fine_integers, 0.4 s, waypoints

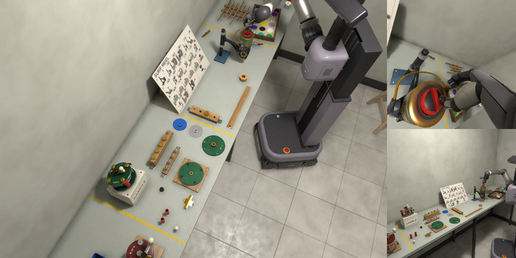R 406 -265 264, 1 0 -100, 25 -97 0, 34, tips 16 22 104, 20 69 105, 5 69 105, -8 34 56. Base. Camera 820 1086 1515, -4 -50 -87, -100 8 0
40578,-26474,26372,31152,4011,89,3421,1575,2199,10376,2000,6890,10523,506,6870,10510,-844,3419,5559,0,0,0

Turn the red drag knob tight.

42930,-25337,26249,31125,4108,15,4927,700,625,10372,2007,6922,10526,490,6903,10539,-843,3418,5570,-14,17,6
